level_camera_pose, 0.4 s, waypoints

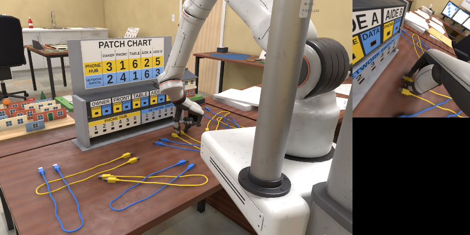R 41 487 1130, -12 98 14, 77 0 64, 10, tips 21 44 177, 22 89 179, 9 62 106, -14 57 94, -30 55 85. Base. Camera 508, 1 36 93, 100 -2 0
R510622532488598514577500564010t500500500i500500500m500500500r500500500l500500500 B500500500

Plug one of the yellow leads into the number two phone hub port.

R510623532487598514576500565000t501507500i501490500m499501500 B501500500
